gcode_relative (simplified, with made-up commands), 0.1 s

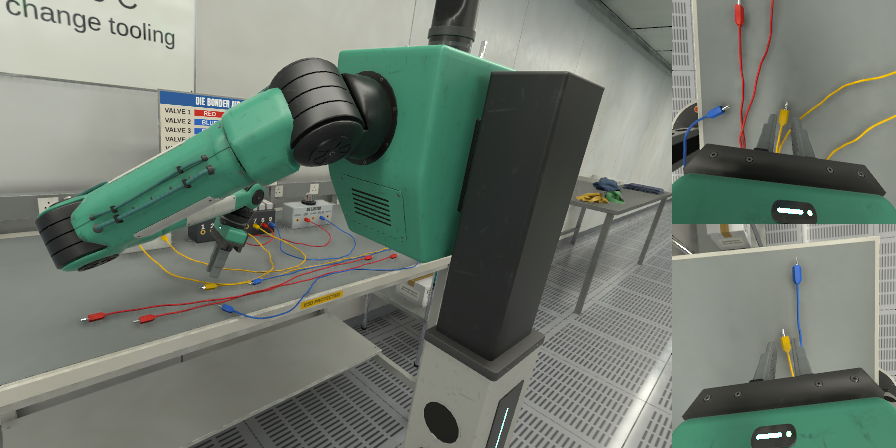R 469 -534 50, 3 -34 -94, -99 -11 1, 22. L 455 221 51, 5 34 -94, 99 -16 -1, 22. Base. Camera -345 573 457, 70 -65 -29, -65 -75 11

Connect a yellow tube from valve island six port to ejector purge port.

G4 P0
